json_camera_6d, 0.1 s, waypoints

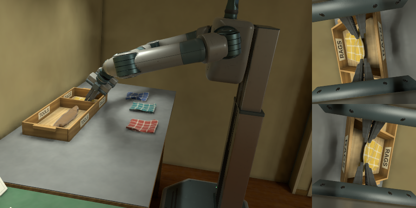R -368 -44 1687, -62 76 22, -78 -61 -9, 8. L -383 -10 1591, -58 68 45, 78 61 9, 4. Base. Camera 604, 10 -94 -34
{"right": {"position": [-0.368, -0.044, 1.687], "rotation": [-0.069, 0.230, -0.971, -0.785, -0.614, -0.090], "gripper": 0.008}, "left": {"position": [-0.383, -0.010, 1.591], "rotation": [0.213, -0.407, 0.888, 0.784, 0.613, 0.093], "gripper": 0.004}, "base": [0.000, 0.000, 0.000]}

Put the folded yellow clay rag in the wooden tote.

{"right": {"position": [-0.366, -0.041, 1.688], "rotation": [-0.069, 0.230, -0.971, -0.785, -0.613, -0.090], "gripper": 0.004}, "left": {"position": [-0.380, -0.007, 1.592], "rotation": [0.214, -0.406, 0.888, 0.781, 0.617, 0.094], "gripper": 0.000}, "base": [0.000, 0.000, 0.000]}
